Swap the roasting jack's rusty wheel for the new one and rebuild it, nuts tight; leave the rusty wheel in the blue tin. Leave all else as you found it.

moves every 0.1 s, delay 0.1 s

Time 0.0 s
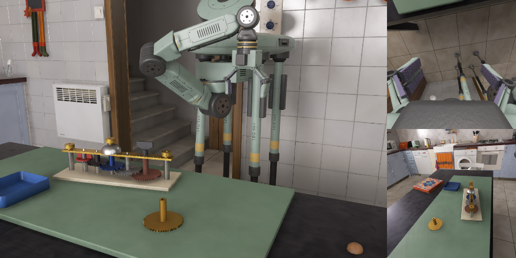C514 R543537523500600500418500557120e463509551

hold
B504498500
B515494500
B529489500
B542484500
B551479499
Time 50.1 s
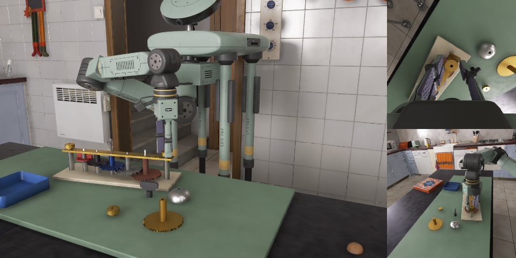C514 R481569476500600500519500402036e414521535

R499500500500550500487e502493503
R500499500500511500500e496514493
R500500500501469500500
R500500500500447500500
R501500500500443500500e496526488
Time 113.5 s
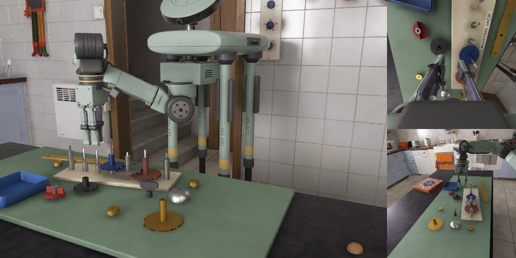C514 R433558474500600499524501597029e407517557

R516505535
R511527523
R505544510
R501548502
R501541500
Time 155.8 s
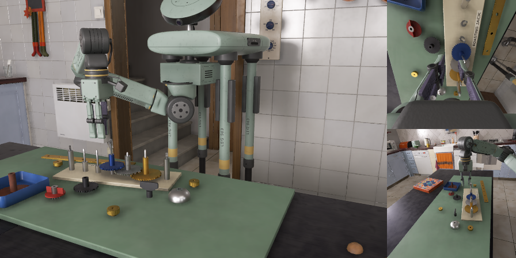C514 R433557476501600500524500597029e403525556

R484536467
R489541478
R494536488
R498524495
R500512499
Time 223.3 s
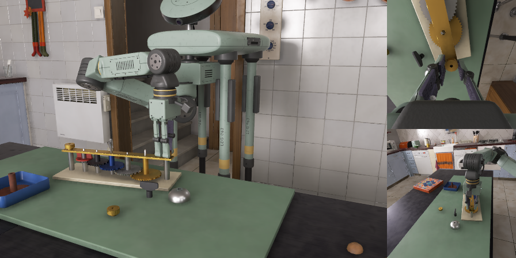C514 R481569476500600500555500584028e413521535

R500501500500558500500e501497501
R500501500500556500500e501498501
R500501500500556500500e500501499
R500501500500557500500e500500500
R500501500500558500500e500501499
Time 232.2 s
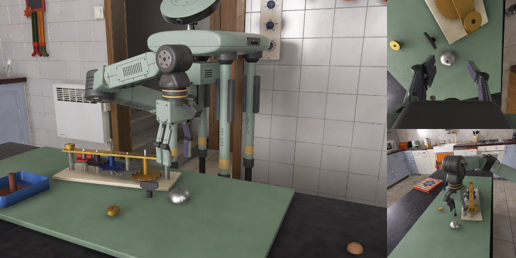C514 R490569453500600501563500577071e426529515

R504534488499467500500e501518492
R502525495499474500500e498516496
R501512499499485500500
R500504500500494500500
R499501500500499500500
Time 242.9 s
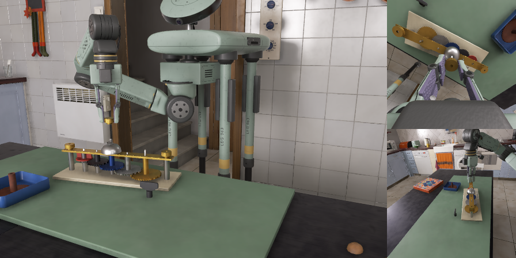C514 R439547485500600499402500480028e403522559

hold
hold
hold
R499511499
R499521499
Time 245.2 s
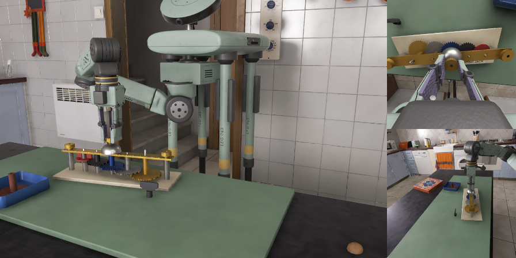C514 R438562487500600500409500541028e401525565

R500501500500556500500e505487506
R500501500500555500500e501496502
R500501500500556500500e500500501
R500501500500555500500e499502500
R500501500500555500500e500500501
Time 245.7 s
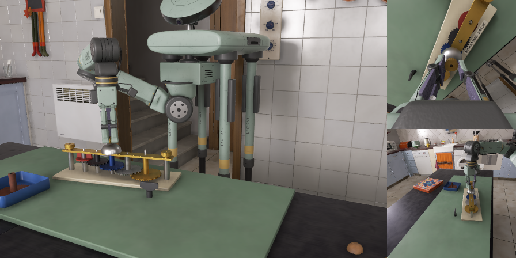C514 R438562487500600500488500599028e404518568

R500501500500555500500e499502500
R500501500500555500500e500500501
R500501500500556500500e500500501
R500501500500556500500e499502500
R500501500500557500500e500500501
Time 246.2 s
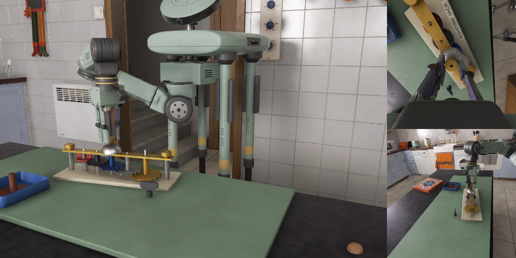C514 R438562487500600500577500563028e404518568

R500501500500556500500e499501500
R500501500500555500500e500500501
R500501500500555500500e500500500
R500501500500556500500e499502500
R500501500500556500500e500499501
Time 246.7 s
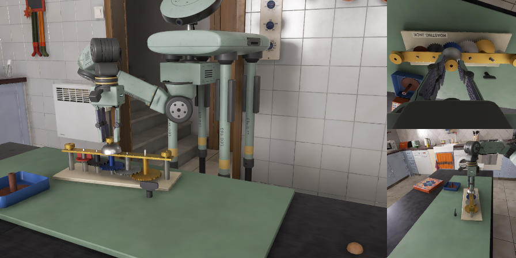C514 R438562487500600500595500468028e404518568

R500501500500556500500e499501500
R500501500500555500500e500500500
R500501500500556500500e500500500
R500501500500556500500e500501500
R500501500500556500500e501498501
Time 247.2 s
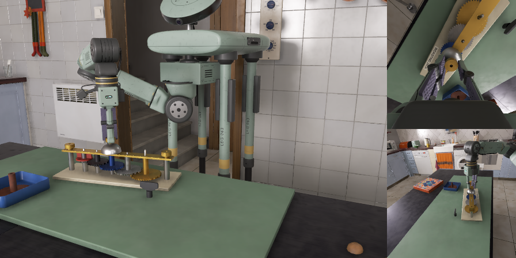C514 R438562487500600500522500402028e404518569

R500501500500555500500e499502500
R500501500500556500500e502496502
R500501500500552500500
R500501500500534500500
R500501500500513500500
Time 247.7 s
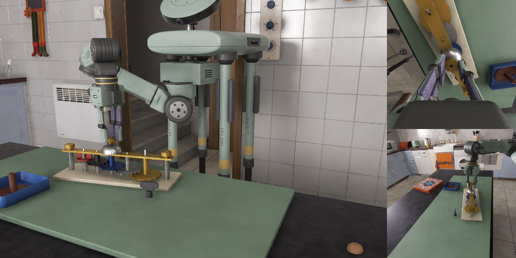C514 R438562487500600500433500426028e405515570

hold
hold
R500501500500476500510
R500501500500453500508e488524491
R500501500500443500500
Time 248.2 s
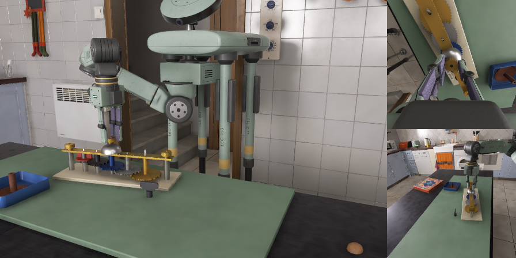C514 R438562487500600500446500416032e406515570

R500500500500442500500
R501500500500442500500
R500500500500443500500e496512494
R500500500500442500500e499505497
R500500500500443501500e500501499
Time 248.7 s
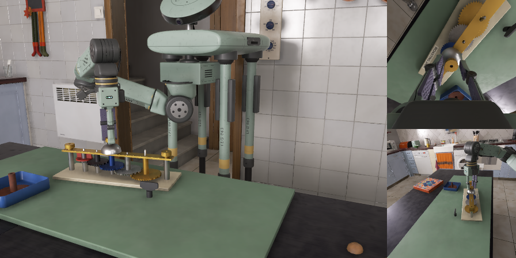C514 R438562487500600500546500411036e401526565

R500500500500442500500e501498500
R500499500500443500500e500499500
R500500500500442500500e501497502
R500501500500442500500e501498500
R500500501500443500500e500499501
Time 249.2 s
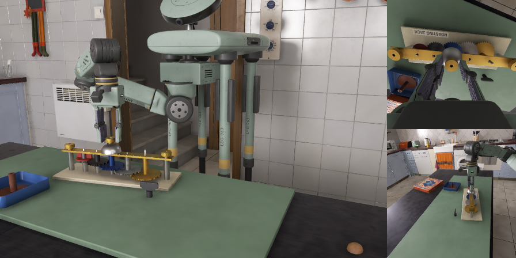C514 R438562487500600500600500496036e401526565

R500500500500443500500e499504498
R500500500500443500500e499503499
R500500500500443500500e500499501
R500499500500443500500e500500500
R500500500500443500500e501498501
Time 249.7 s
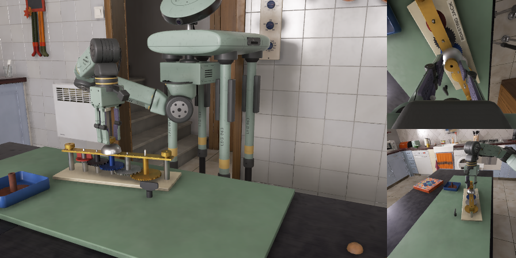C514 R438562487500600500555500584036e401526565

R500501500500442500500e500500500
R500500501500442500500e500499501
R500500500500443500500e499503498
R500500500500442500500e500501499
R500500500500443500500e501498500
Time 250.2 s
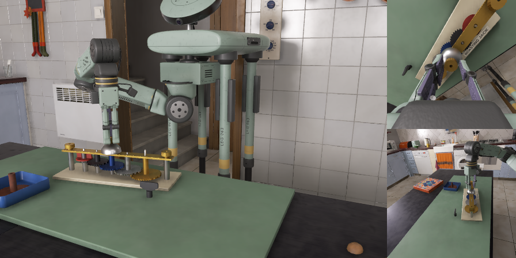C514 R438562487500600500454500589036e401527565

R500500500500443500500e500500500
R500500500500444500500e501498500
R500500500500442500500e499504498
R500500500500442500500
R500500499500450500488e497512493
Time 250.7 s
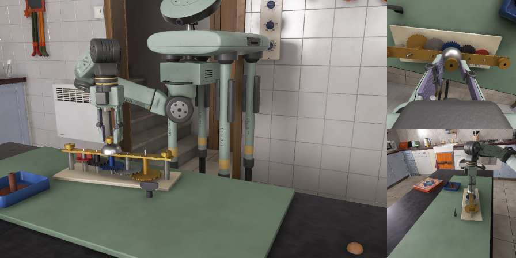C514 R438562487500600500400500505036e401527565

R499501499500490500500
R500500500500531500500e505481509
R500500501500553500500
R500500501500557500500
R500500501500558500495
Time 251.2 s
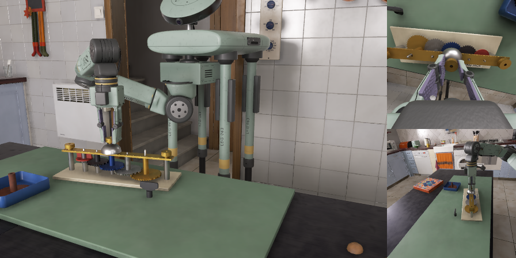C514 R438562487500600500404500528028e401525566

R500500501500557500500e506486505
R500500501501557500500e502496500
R500500501501558500500e501498500
R500500500500557500500e500500499
R500500500500557500500e501498500
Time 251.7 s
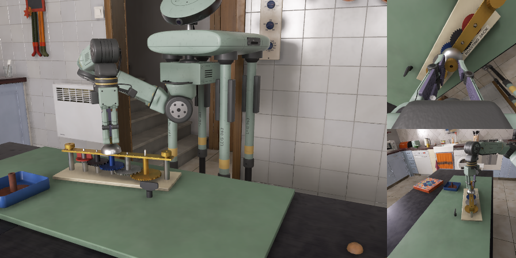C514 R438562487500600500475500597028e404518569

R500500500500558500500e501499500
R500500500500557500500e500500499
R500500500500557500500e501498500
R500500500500558500500e500500499
R500500500500558500500e499504498
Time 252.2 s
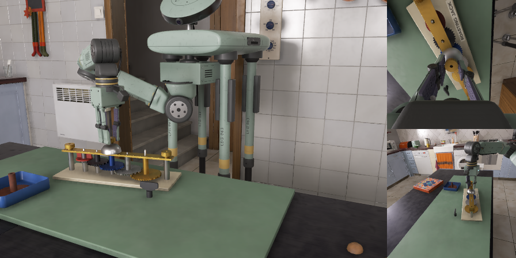C514 R438562487500600500572500570028e404518569

R500500500500557500500e500500499
R500500500500558500500e500500499
R500500500500557500500e501498499
R500500500500558500500e500500500
R500500500500557500500e500500500
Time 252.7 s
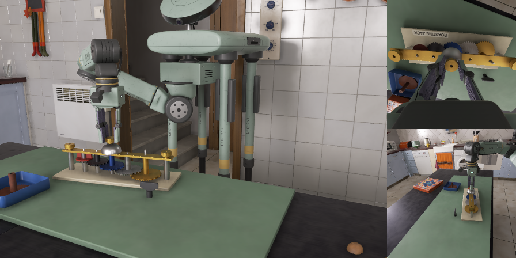C514 R438562487500600500596500472028e404518568

R500500500500557500500e501498501
R500500500500558500500e500500500
R500500500500557500500e498504499
R500500500500557500500e499501501
R500500500500557500500e499501500
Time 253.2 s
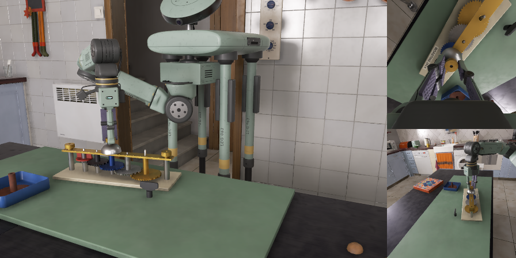C514 R438563487500600500525500403028e404518568

R500500500500557500500e502495503
R500500500500557500500e503493504
R500500500500554500500e503494504
R500500500500534500500
hold
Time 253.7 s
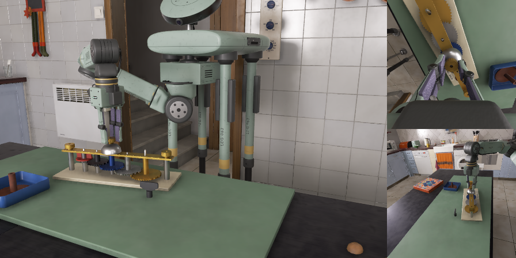C514 R438563487500600500433500426028e405516569

hold
hold
R500500500500477500510
R500500500500454500508e489523492
R500500500500444500500
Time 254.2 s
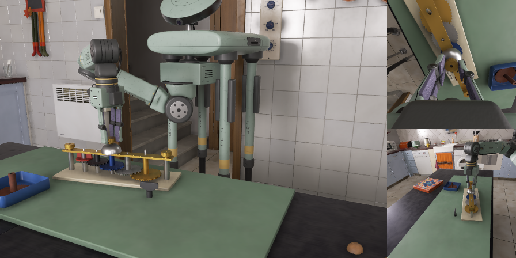C514 R438562487500600500446500416030e405517569

R500500500500442500500
R500500500500442500500e495516494
R500500500500444500500e498507497
R500500500500442500500e500499501
R500500500500443500500e500499501
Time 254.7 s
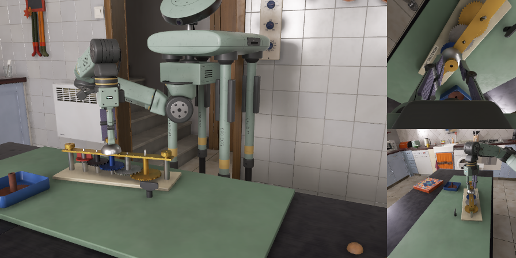C514 R438562487500600500546500411036e401527565

R500500501500443500500e500499501
R501500500500442500500e501497501
R500500500500443500500e500501500
R500500500500443500500e499503500
R500500500500443500500e498505499
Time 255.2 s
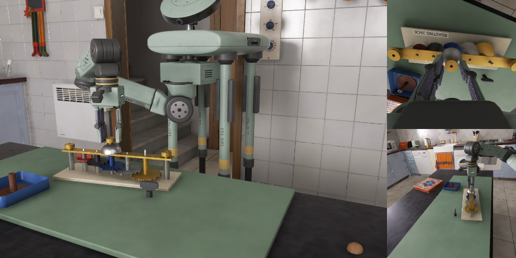C514 R438562487500600500600500495036e401526565

R500500501500442500500e500499501
R500500500500442500500e500499501
R500500500500442500500e501497501
R500500500500444500500e501497501
R500500500500444500500e500501500
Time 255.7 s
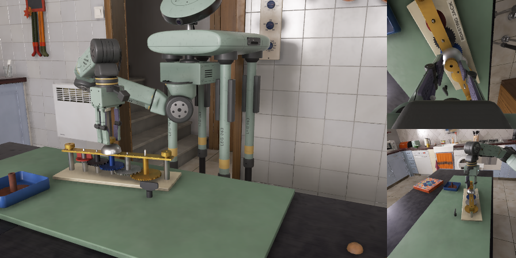C514 R438562487500600500554500584036e401527565

R500500500500443500500e499503499
R500500500500443500500e499503499
R500500500500442500500e500499501
R500500500500443500500e500500500
R499500500500442500500e501497501
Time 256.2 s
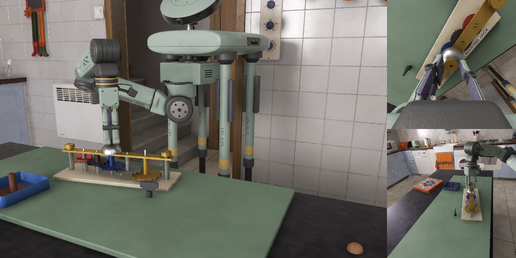C514 R438562487500600500454500589036e401527565

R500500500500443500500e501497501
R500500500500443500500e500501499
R500500500500442500500e498507496
R500500500500442500500e499504497
R500500500500449500487
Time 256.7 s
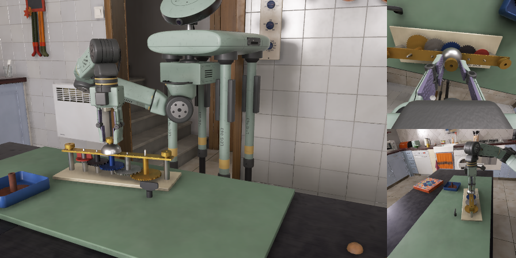C514 R438562487500600500400500505036e400528565

R500500500500489500500
R500501500500531500500e505484507
R500500500500553501500
R500500500500558500500
R500500500500558500500
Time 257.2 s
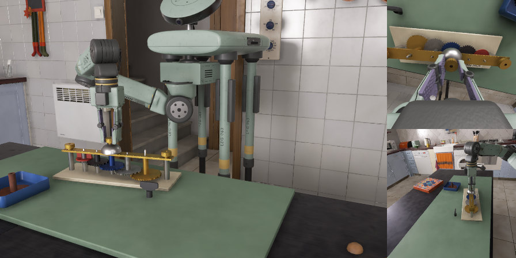C514 R438563487500600500404500527028e402524566

R500500500500558500500e505488505
R500500500500558500500e499502499
R500500500500558500500e499502499
R500500500500556500500e500500500
R500500500500558500500e500500500
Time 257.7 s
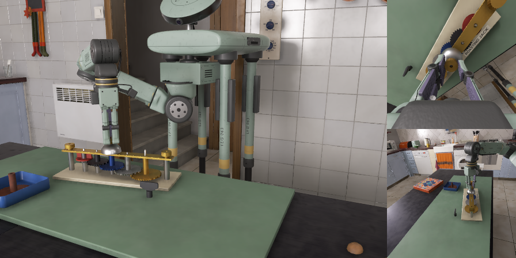C514 R438563487500600500476500597028e403519569

R500500500500557500500e502497499
R500500500500558500500e500500499
R500500500500558500500e501498500
R500500500500558500500e501499500
R500500500500557500500e500500500
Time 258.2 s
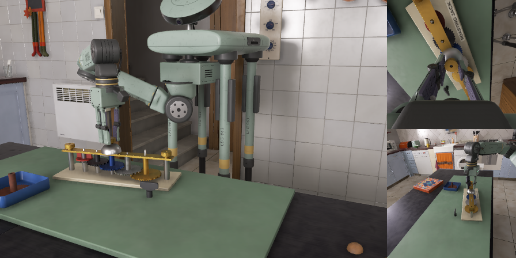C514 R438563487500600500572500570028e404518569

R500500500500557500500e499502499
R500500500500557500500e499502499
R500500500500558500500e499502499
R500500500500557500500e501498501
R500500500500557500500e500500500
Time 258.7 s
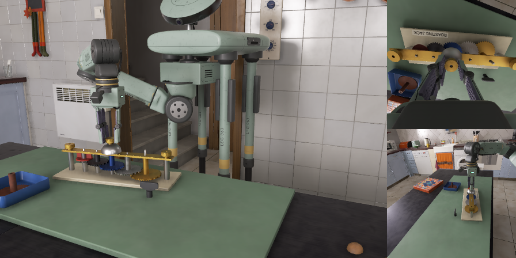C514 R438563487500600500596500472028e404519568

R500500500500557500500e500499501
R500500500500558500500e500499501
R500500501500557500500e500500501
R500500501500557500500e501498502
R500500501500558500500e500500501
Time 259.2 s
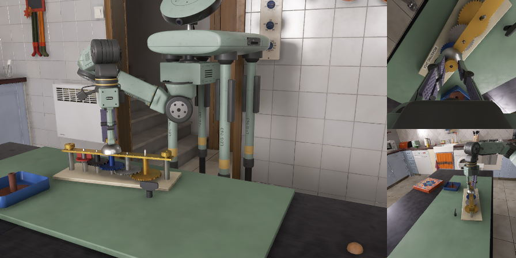C514 R438563486500600500525500403028e404518568

R500500501500557500500e500499501
R500500501500558500500e500500501
R500500501500554500500
R500500500500535500500e504491504
hold
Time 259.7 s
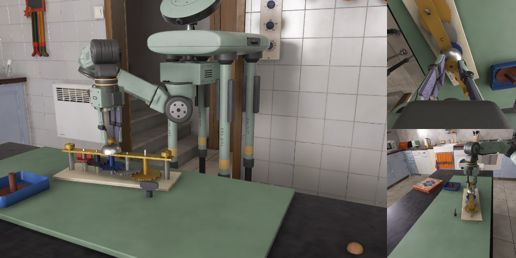C514 R438563487500600500432500426028e405516569

hold
R500500501500500500500
R500500501500497500510
R500499500500478500509
R500499500500457500500
R500500500500446500500e489526490
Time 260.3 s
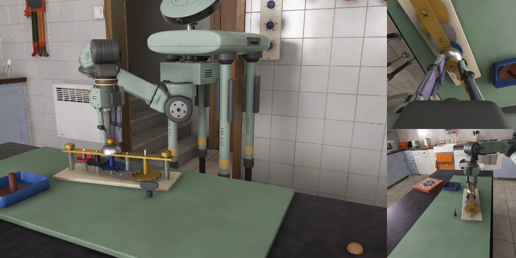C514 R438563487500600500438500421033e405516569

R500501500500446500500
R501500500500445500500
R500500500500446500500e498508496
R500500500500445500500e501498501
R500500500500445500500e501498501
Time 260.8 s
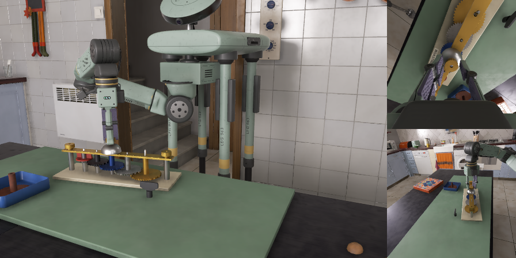C514 R438563487500600500532500405037e401527565

R500500500500445500500e500500500
R500500500500444500500e499502499
R500500500500445500500e500498502
R500500500500445500500e499503499
R500500500500445500500e500500501
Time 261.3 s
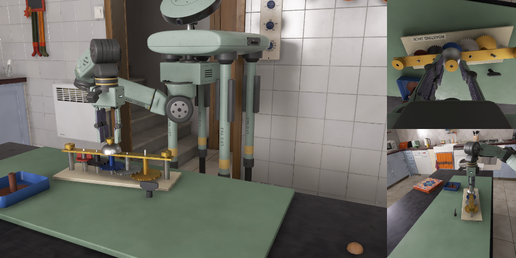C514 R438563487500600500597500477037e401526565

R500500500500444500500e500500501
R500500501500444500500e501497502
R500500500500452500487
R500500500500485500500
R500500500500521500500
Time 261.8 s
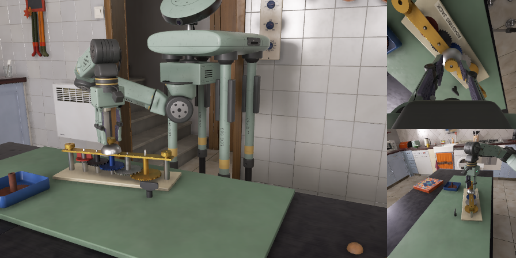C514 R438563487500600500575500566037e401527565

R500500500500540500500
R500500500500544500500
R500500500500544500500
R500500500500543500490e506485506
R500500500500537500490
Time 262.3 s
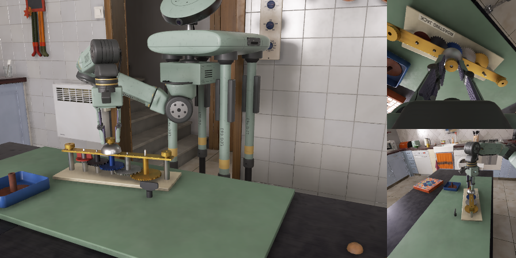C514 R438563487500600500599500512028e403520568

R500500500500531500490e501498500
R500500500500528500500e498505498
R500500500500528500500e499503498
R500500500500528500500e498505498
R500500500500528500500e498504498
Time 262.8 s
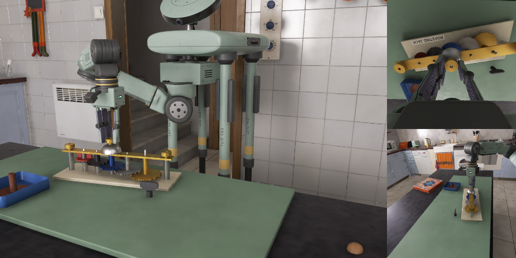C514 R438563487500600500589500455028e404518569

R500500500500527500500
R500500500500528500500e501498500
R500500500500528500500e499504498
R500500500500527500500
R500500500500522500500
